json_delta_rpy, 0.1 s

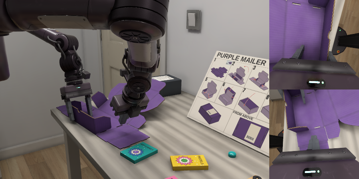R 449 -148 892, 11 56 -82, 98 -19 0, 0. L 411 60 859, -6 -34 -94, -100 3 5, 69. Base. Camera -92 -834 1269, 63 72 -30, 75 -66 -2

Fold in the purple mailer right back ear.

{"right": {"position": {"x": 19.4, "y": -3.2, "z": 5.1}, "rotation": {"roll": -2.3, "pitch": 0.5, "yaw": 0.0}}, "left": {"grip": 0.64}}
